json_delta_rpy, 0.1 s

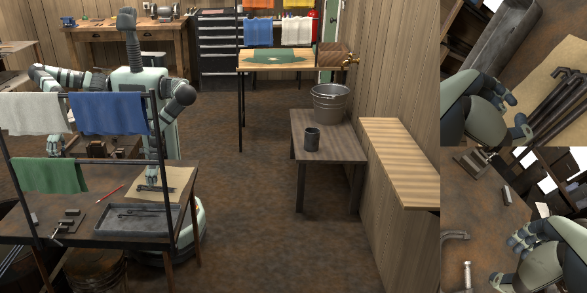R 426 -263 885, -1 0 -100, 100 -1 -1, 39, tips 12 13 104, 18 65 105, 3 65 105, -11 65 102. L 429 188 756, 0 1 -100, -100 -7 0, 6, tips 15 -26 91, 15 -52 92, 5 -37 62, -8 -34 56. Base. Camera 1741 892 1724, -85 -24 -47, -25 97 -4

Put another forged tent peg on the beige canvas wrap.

{"left": {"position": {"x": 3.1, "y": -0.5, "z": 3.9}}}
